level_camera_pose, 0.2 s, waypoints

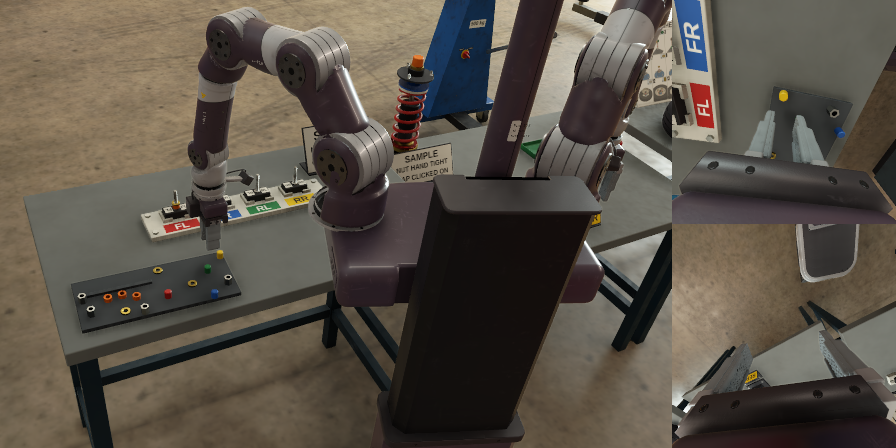R 606 784 1208, 0 100 0, -99 0 -12, 94. L -187 940 1153, 0 100 0, 44 1 -90, 27. Base. Camera 1013, 6 60 80, 100 -9 0
R652696552500600500401500488094 L453735538500600500544501410027 B500500500

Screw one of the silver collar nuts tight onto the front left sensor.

L460738528500600500570500428027
